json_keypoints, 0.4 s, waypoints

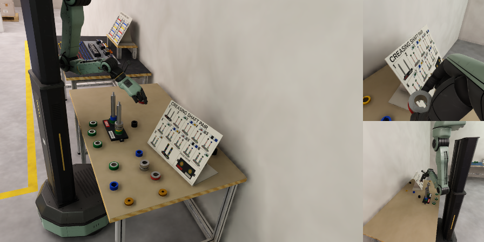R 297 -326 258, 53 2 -85, 4 -100 0, 27, tips 19 24 149, 19 86 150, 8 54 75, -13 52 68. Base. Camera -447 -1470 947, 59 63 -51, 77 -62 13
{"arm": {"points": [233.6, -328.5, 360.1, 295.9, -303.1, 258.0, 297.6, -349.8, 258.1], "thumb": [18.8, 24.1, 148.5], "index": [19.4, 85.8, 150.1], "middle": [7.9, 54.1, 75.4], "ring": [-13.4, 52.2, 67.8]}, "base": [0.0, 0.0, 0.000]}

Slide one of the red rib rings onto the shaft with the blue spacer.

{"arm": {"points": [133.0, -226.4, 378.9, 188.3, -191.4, 277.1, 198.4, -220.4, 277.2], "thumb": [22.8, 47.1, 143.5], "index": [22.7, 63.0, 144.7], "middle": [7.9, 53.2, 75.9], "ring": [-13.4, 52.3, 67.8]}}
